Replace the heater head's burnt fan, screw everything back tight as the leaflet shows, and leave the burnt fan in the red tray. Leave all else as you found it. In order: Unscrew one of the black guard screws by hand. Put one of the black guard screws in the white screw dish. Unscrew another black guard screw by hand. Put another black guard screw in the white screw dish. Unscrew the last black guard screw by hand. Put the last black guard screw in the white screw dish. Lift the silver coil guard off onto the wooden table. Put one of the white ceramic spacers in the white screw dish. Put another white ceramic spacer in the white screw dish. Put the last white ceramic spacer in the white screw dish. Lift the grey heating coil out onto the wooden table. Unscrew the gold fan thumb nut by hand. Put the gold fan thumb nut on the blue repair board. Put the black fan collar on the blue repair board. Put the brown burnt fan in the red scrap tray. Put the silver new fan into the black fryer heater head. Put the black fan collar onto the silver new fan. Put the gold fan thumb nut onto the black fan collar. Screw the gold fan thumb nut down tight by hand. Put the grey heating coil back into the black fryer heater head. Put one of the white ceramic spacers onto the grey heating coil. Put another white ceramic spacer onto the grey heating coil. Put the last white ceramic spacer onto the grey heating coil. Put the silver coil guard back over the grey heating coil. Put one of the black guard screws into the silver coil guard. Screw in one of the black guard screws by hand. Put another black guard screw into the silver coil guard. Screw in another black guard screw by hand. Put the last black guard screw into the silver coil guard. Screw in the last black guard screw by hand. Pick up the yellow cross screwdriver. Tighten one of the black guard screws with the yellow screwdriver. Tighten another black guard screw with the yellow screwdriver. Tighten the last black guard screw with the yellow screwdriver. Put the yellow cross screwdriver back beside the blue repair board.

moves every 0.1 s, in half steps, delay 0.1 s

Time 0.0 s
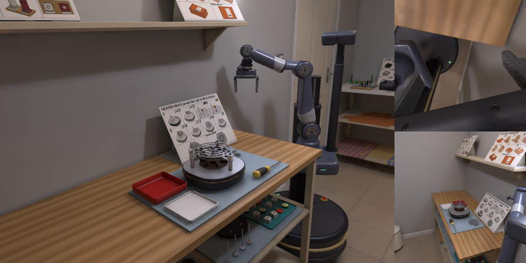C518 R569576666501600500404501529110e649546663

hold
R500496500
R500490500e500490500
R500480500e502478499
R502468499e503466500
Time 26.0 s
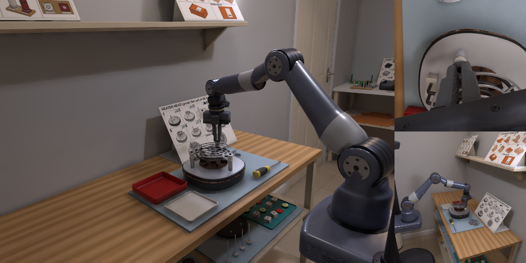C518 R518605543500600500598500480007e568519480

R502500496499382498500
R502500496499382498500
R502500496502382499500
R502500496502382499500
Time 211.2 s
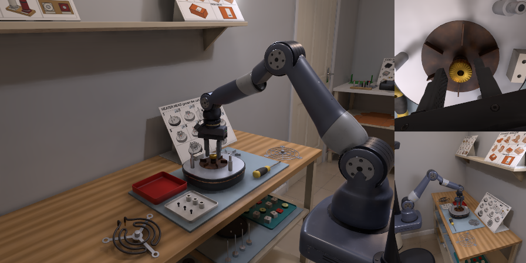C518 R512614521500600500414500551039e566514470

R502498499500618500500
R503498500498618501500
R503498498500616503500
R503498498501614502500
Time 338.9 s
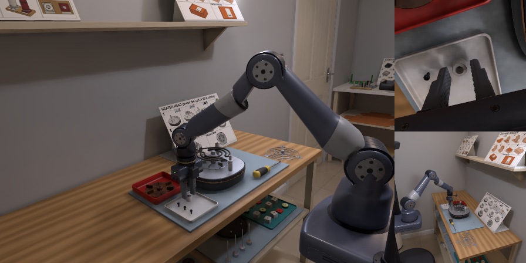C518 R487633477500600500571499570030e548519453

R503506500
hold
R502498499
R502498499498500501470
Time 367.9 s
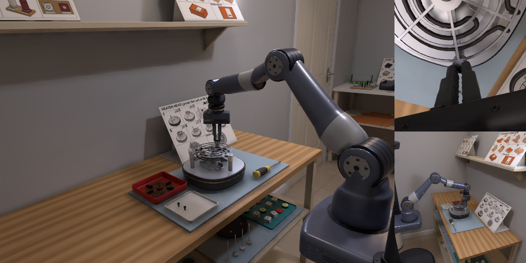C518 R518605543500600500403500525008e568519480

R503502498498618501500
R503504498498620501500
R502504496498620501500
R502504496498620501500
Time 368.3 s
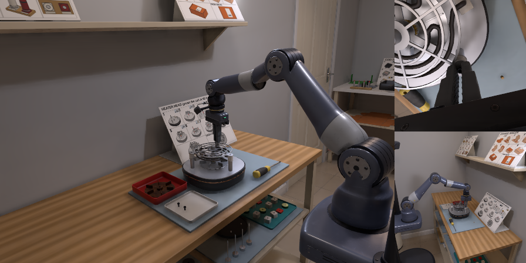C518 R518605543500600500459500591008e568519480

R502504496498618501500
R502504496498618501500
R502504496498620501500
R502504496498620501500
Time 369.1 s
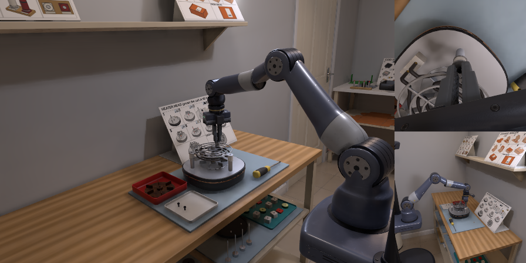C518 R518605543500600501598500519008e568519480

R500504497500618503500
R500504497500620503500
R499504498500620503500
R499504498498618501500
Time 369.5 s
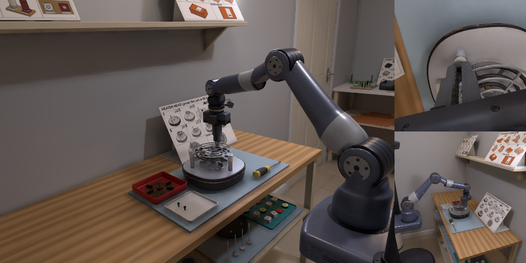C518 R518605543500600500577500436008e568519480

R499504498500618503500
R499504498500620503500
R499504498500620503500
R500504500500620503500
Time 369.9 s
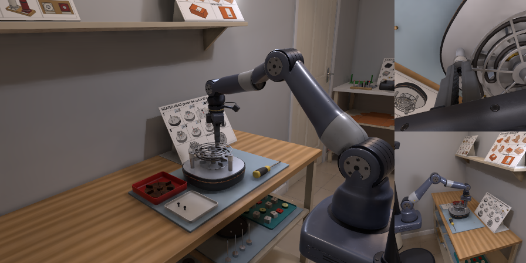C518 R518605543500600500498500400008e568520480

R500502500498612501500
R500498500500570500500
R500494500500526500500
hold
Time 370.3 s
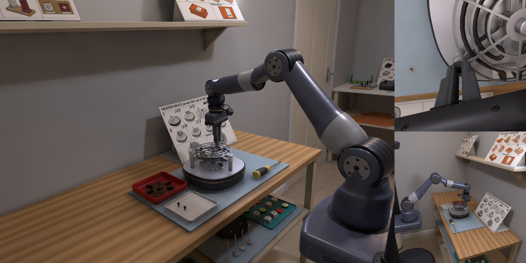C518 R518605543501600500439500421008e568520481

hold
R502498499500500500500
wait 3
R502498499500500500510
R502498499500500500508
hold
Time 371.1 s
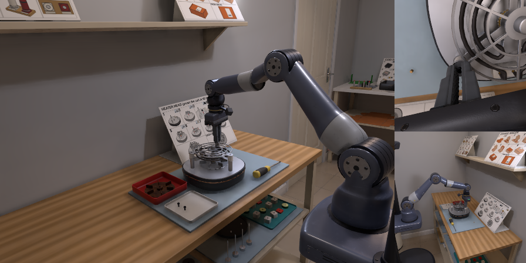C518 R518605543501600499438500421008e568520481

hold
R503498498501496502500
R502498499501460502500
R502494499501414502500
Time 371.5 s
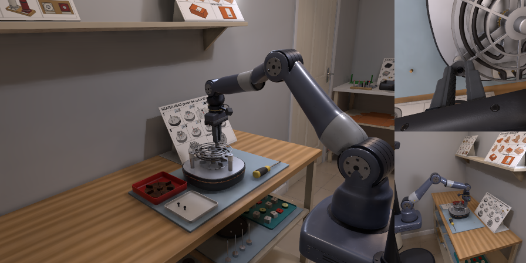C518 R518605543501600500439500421016e568520480

R502496499500388500500
R502496499502382499500
R502498499502382499500
R502498496500382500500
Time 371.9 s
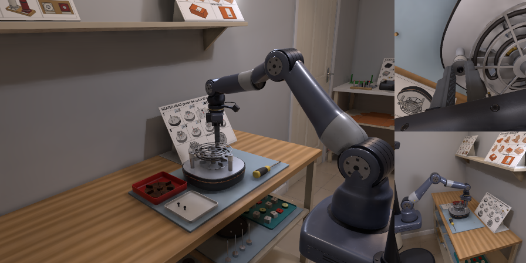C518 R518604543500600500511500401016e568519480

R503498498500380500500
R503498500500384500500
R502500499502384499500
R502500499502382499500
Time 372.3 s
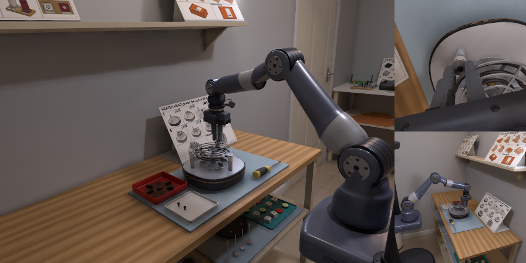C518 R518604543500600500584500446016e569519480

R502498499499382498500
R502498499499382498500
R502498499502382499500
R502498499502382499500
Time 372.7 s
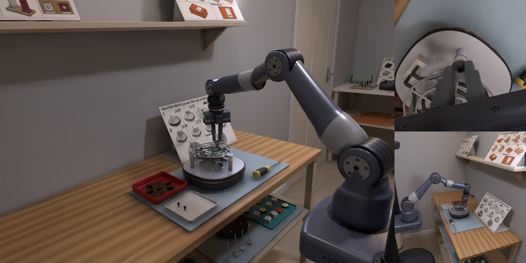C518 R518605543500600500595500532016e568520480

R502498499500382500500
R502500499500382500500
R503498498502382499500
R503498498502382499500
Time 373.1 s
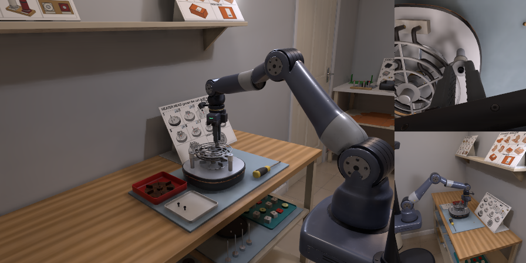C518 R518605543500600500534500594016e568519480

R502498499500382500500
R502500499500382500500
R502498499502384499500
R502498499502384499500
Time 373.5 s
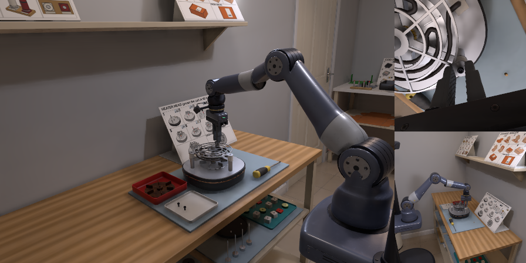C518 R518605543500600500447500585016e568519480

R502498499502384499500
R502500499502382499500
R502498499500382500500
R504498499500384500484
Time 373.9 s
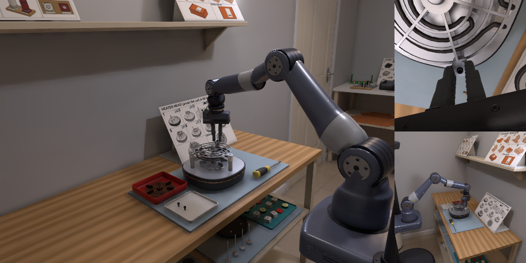C518 R517605543500600500401500512016e568519480

R504498499502424499500
R502498499502470499500
R500498497500494500500
R502498499500504500500
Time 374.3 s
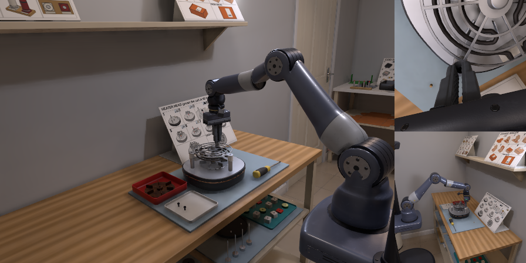C518 R518605543500600500410501456008e568519480

R502498499498540501500
R502498499500588503500
R502498499501614502500
R502498499500618500500
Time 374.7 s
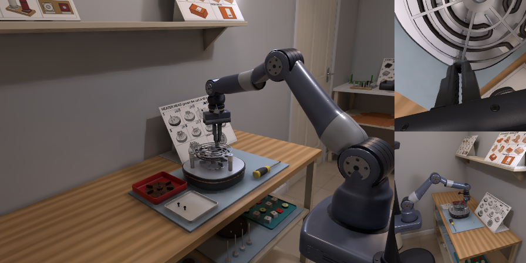C518 R518605543500600500401500487007e568519480

R502498499498618501500
R502498499498616501500
R502498499500616500500
R502498499500618500500
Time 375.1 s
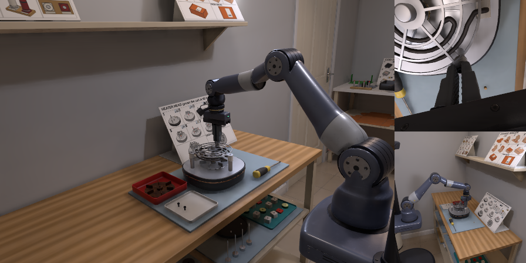C518 R518605543500600500428500569007e568520480

R502498499500618503500
R502498499500618503500
R502498499500618500500
R500498497500618500500
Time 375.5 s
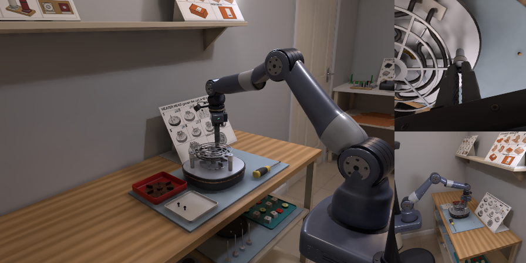C518 R518605543500600500509500600007e568519480

R500498497500618503500
R502498496500618503500
R502498496498618501500
R502498496498618501500
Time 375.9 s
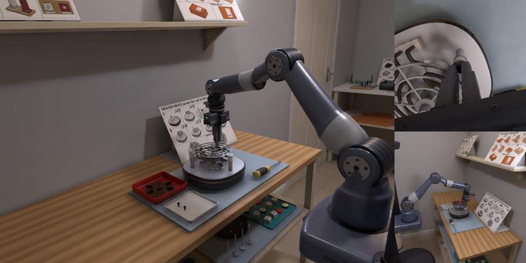C518 R518605543500600500584500555007e568519480

R500498497498616501500
R500498497498616501500
R500498497500618503500
R500498497500618503500
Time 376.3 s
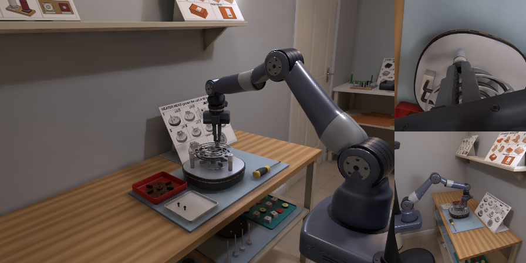C518 R518605543501600500595500469007e568520480

R500498497500618503500
R500498497498618501500
R500498497498616501500
R500498497501618502500
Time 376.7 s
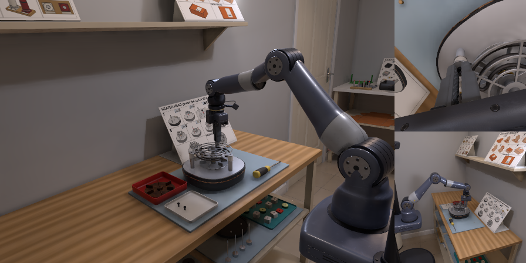C518 R518605543500600500535500406007e568519480

R500498497501620502500
R500498497498614501500
R500498497498578501500
R500498497500530500500
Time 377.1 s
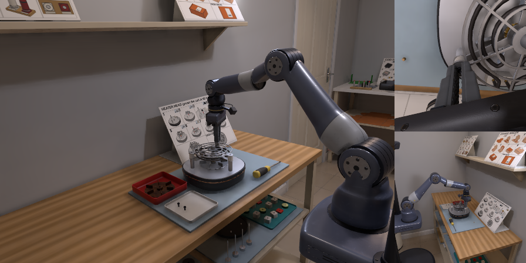C518 R518605543500600500449500414007e568519480

hold
hold
R500498497501498502510
R500498497501498502508
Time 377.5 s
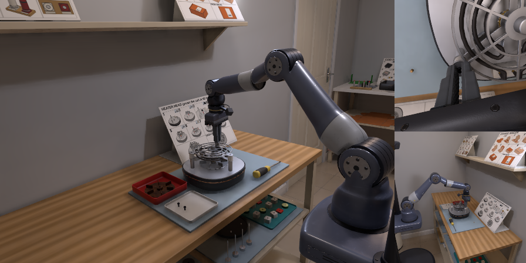C518 R518605543501600500438500421007e568520480

R502498499
hold
R503498500500496500500
R502498499500460500500
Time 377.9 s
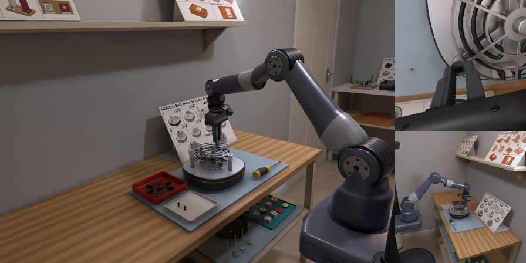C518 R518605543500600501439500421015e568519480

R502498499500414500500
R502498499499390498500
R502498499499382498500
R502500499500382500500
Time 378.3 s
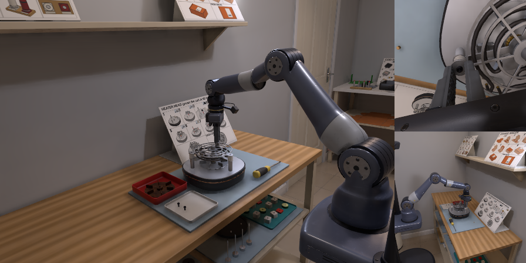C518 R518605543500600500488500401015e568520480

R503498498500382500500
R503498498502382499500
R502498499502380499500
R502498499500382500500
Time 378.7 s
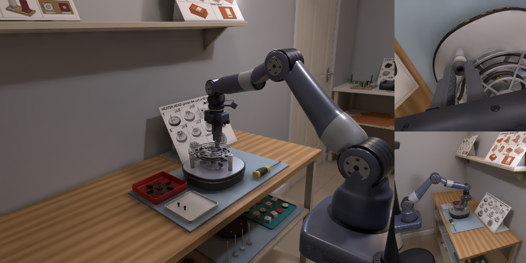C518 R518605543500600500571500429015e568519480

R502498499500384500500
R502498499500384500500
R502498499500382500500
R502498499502382499500
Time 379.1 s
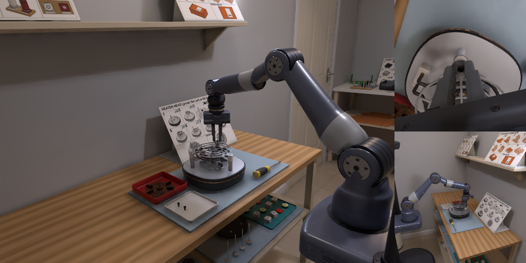C518 R517605543500600500599500511015e568519480

R503498498502380499500
R503498498502382499500
R503498500502382499500
R502498499499382498500
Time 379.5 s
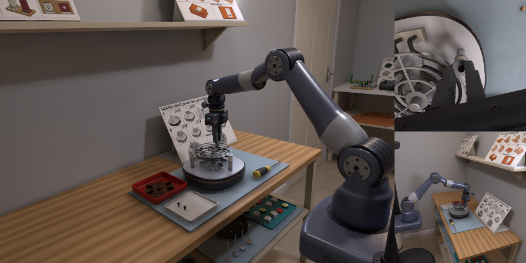C518 R518605543500600500553500585015e569519480

R502498499499382498500
R502500499502382499500
R502498499502382499500
R502498499500380500500
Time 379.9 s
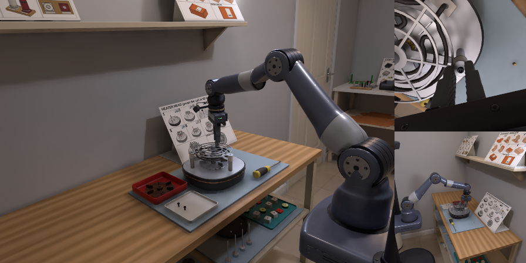C518 R518605543500600500468500595015e568520480

R502498499500382500500
R503498498502382499500
R502498499502382499500
R502498499500384500500
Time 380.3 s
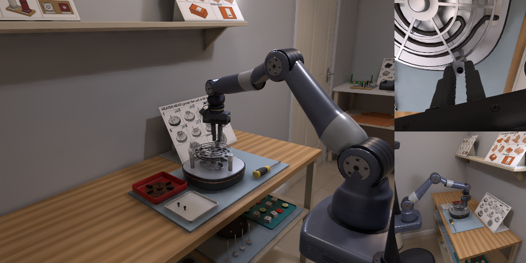C518 R518605543500600500405500532015e568519480

R503498500500384500485
R504498499500422500500
R502498499500470500500
hold
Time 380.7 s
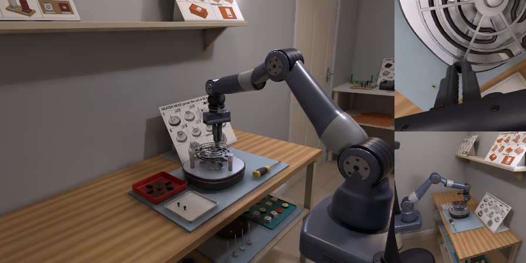C518 R518605543500600500409500458008e568520480

R500498497501502502500
R500498497501540502500
R500498497500588500500
R500498497498612501500
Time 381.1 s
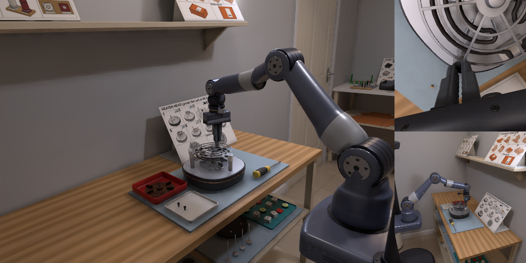C518 R518605543500600500406500467007e568519480

R500498497498616501500
R502498499498620501500
R502498499500620503500
R502498499501616502500
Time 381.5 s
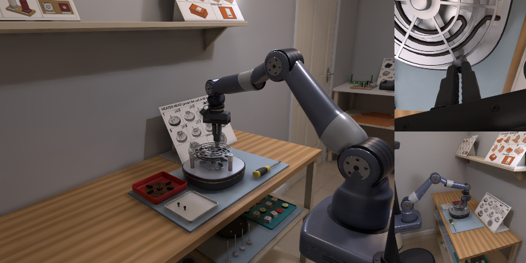C518 R518605543500600500414501551007e568520480

R500498497500616500500
R500498497498618501500
R500498497498620501500
R500498497498616501500
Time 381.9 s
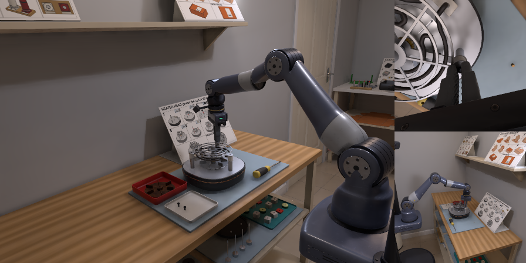C518 R518605543500600500487500599007e568519480

R500498497500618503500
R500498497500618503500
R500498497500618503500
R500498497498618501500
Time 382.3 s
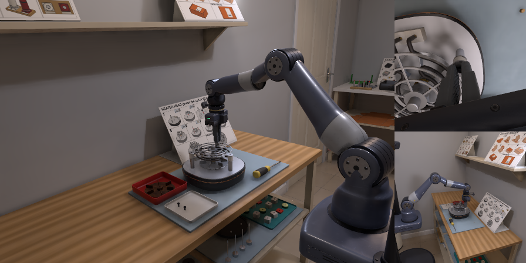C518 R518605543500600500569500573007e568519480

R500498497498618501500
R500498497500616503500
R500498497500618503500
R500498497500618503500
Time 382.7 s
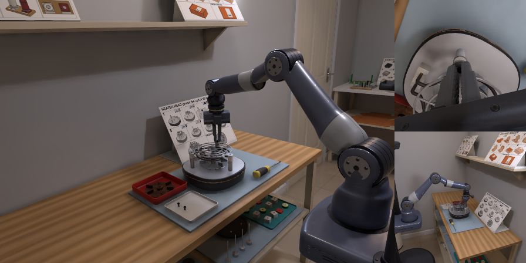C518 R518605543500600500600500492007e568519480

R500498497500616503500
R500498497500616503500
R500498497500618503500
R500498497498618501500
